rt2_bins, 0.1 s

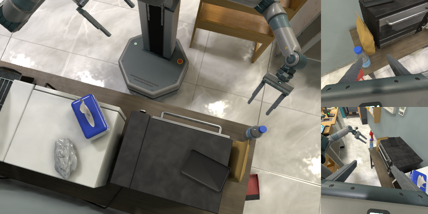R 354 51 602, 13 77 -62, 96 -24 -11, 128. L 326 718 241, 74 -14 -66, -18 -98 0, 88. Camera 792 404 1444, -22 -10 -97, -40 92 0

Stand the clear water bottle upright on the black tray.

0 128 128 128 128 128 128 0 130 138 117 128 129 131 80
